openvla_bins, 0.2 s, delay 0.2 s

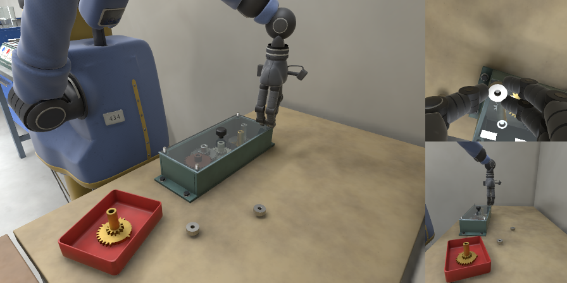R 171 -70 874, -1 88 48, -47 42 -78, 17, tips 0 -21 176, 15 19 178, -15 18 177. Base. Camera 1283, 0 -88 -48

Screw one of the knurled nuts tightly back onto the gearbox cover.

128 128 127 129 197 167 4 128 128 128 128 128 128 128 128 128 128 128 128
